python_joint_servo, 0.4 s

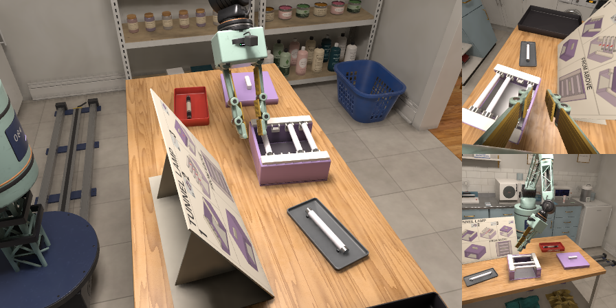R joints 8 44 106 -61 41 -51, 794 -303 128, 3 -58 -81, -100 -8 2, 38. Torso joints 160. Camera 564 -1068 697, 17 75 -64, 97 -23 -1
arm.servo_j([0.140, 0.766, 1.844, -1.071, 0.713, -0.895])
arm.gripper.move(0.038)
torso.move(0.160)

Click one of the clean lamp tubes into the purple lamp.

arm.servo_j([0.259, 0.796, 1.752, -1.151, 0.642, -1.017])
